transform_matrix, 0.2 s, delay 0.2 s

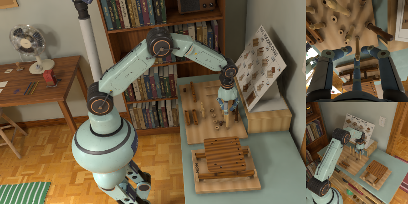R 580 96 142, 0 0 -100, 67 -74 0, 27, tips 0 -23 147, 18 10 146, -18 10 147. Base. Camera 379 -1042 1165, -11 77 -63, 99 2 -15
matrix: 0.742 0.670 0.004 0.580 0.670 -0.742 0.003 0.096 0.005 0.001 -1.000 0.142; gripper: 0.027; thumb: 0.000 -0.023 0.147; index: 0.018 0.010 0.146; middle: -0.018 0.010 0.147
base: 0.000 0.000 0.000

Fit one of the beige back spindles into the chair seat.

matrix: 0.742 0.670 0.007 0.581 0.670 -0.742 0.003 0.096 0.007 0.003 -1.000 0.121; gripper: 0.029; index: 0.020 0.011 0.147; middle: -0.019 0.011 0.147
